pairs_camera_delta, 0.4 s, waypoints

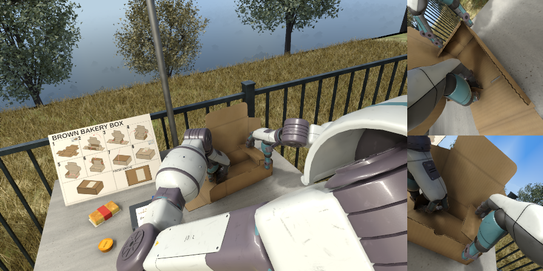R 231 79 1086, -3 70 71, -45 -64 62, 109, tips 24 -7 153, 29 123 155, 6 122 154. L 42 181 1098, -21 77 60, -85 16 -51, 14, tips 22 -50 153, 33 -66 147, 3 -103 149. Base. Camera 722, -10 -86 -49

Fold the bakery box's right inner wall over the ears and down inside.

R: position x=-5 y=+11 z=+10 rotation rx=-8.9 ry=-8.9 rz=-9.7 grip=-16 thumb thumb_x=-2 thumb_y=+6 thumb_z=+1 index index_x=+2 index_y=-1 index_z=+0 | L: position x=+2 y=+23 z=+10 rotation rx=-1.6 ry=+0.9 rz=+0.1 grip=-14 thumb thumb_x=+7 thumb_y=-16 thumb_z=-5 index index_x=-3 index_y=+13 index_z=-8 middle middle_x=+1 middle_y=-11 middle_z=+2 | base forward=+0 left=+0 turn_left=+0.0
